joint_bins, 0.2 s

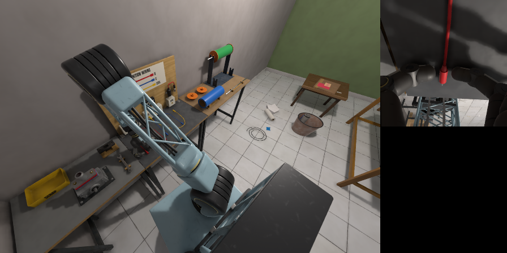R joints -24 41 -15 116 16 38 77, 574 109 3, -21 -4 -98, 19 -98 0, 24, tips 0 -25 157, 30 126 156, 0 22 159, -30 125 157. Torso joints 532. Base. Camera 0 155 831, 52 -41 -75, -62 -78 0

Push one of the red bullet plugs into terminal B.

128 128 128 128 128 128 128 17 128 134 125 128 124 132 128 118 124 128 124 131 128 128 128 128
